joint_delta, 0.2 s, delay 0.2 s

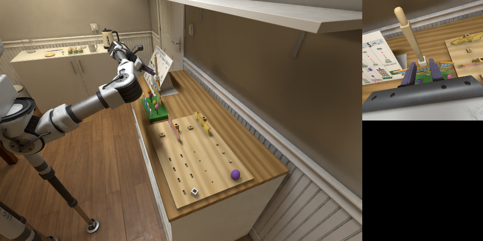R joints 1 105 -84 96 55 -97 -90, 758 389 1093, 77 1 -64, 1 -100 0, 33. Torso joints 621. Base. Camera 561 -578 1498, 29 73 -62, 93 -37 1

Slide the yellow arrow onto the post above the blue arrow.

R623508546630533483505500 B500500500
